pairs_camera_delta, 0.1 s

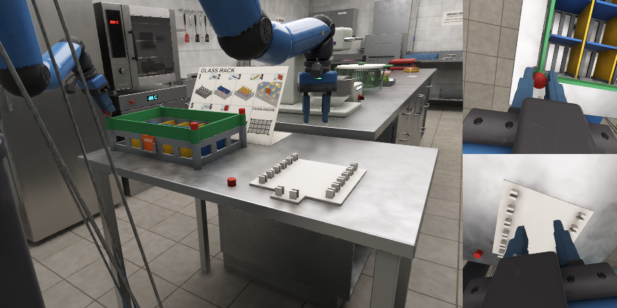R 230 -99 869, 4 95 30, 100 -2 -10, 40. L -434 -158 1118, 28 75 59, 82 14 -56, 21. Base. Camera 327, -5 -95 -31

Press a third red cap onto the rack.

R: position x=+0 y=+0 z=+0 grip=+1 | L: position x=+1 y=+11 z=+3 rotation rx=+0.1 ry=+0.0 rz=+0.0 grip=-21 | base forward=+0 left=+0 turn_left=+0.0
